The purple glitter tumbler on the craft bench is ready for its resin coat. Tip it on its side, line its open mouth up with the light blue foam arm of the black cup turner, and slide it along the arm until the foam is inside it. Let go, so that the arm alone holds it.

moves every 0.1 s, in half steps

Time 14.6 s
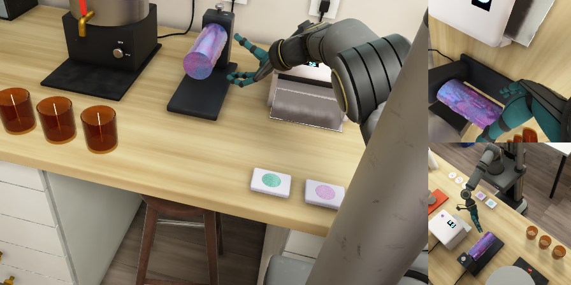C540 R523603450418500558500600499081t512490603i518589604m503590605e555552346

hold
hold
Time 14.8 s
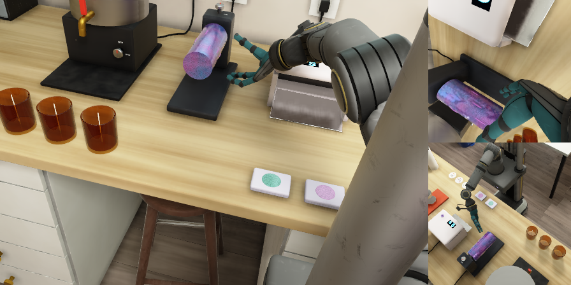C540 R523603450418500558500600499081t512490603i518589604m503590605e555552346

hold
hold
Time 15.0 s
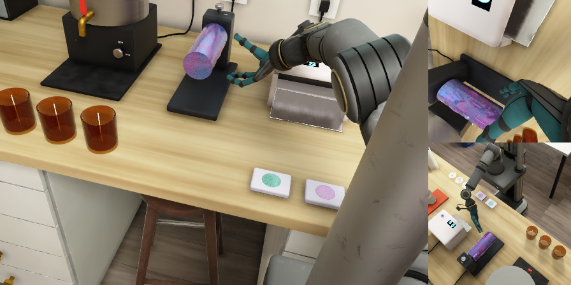C540 R523603450418500558500600499081t512490603i518589604m503590605e555552346

hold
hold
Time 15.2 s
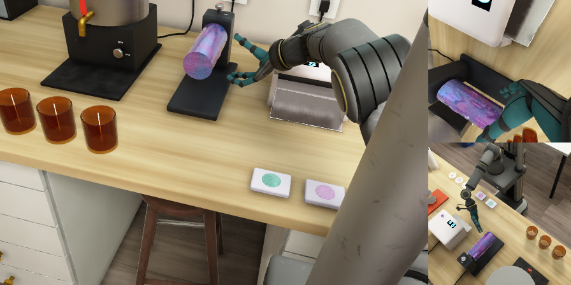C540 R523603450418500558500600499081t512490603i518589604m503590605e555552346

done
